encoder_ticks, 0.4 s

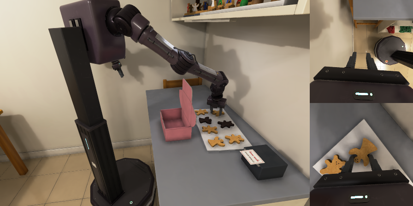R joints 30 42 -29 35 -49 -20 42, 515 -509 27, 24 2 -97, 7 -100 0, 47. L joints 4 63 -15 102 -71 -18 50, 428 336 185, 19 -22 -96, -76 -65 0, 30. Torso joints 916. Base. Camera -454 -804 607, 67 58 -46, 63 -77 -6
2393,2527,1723,2442,1489,1822,2531,47,2090,2764,1882,3209,1242,1842,2612,30,916,0,0,2048

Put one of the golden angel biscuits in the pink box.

2313,2580,1786,2690,1404,1730,2720,45,2090,2764,1882,3209,1242,1842,2611,30,916,0,0,2048
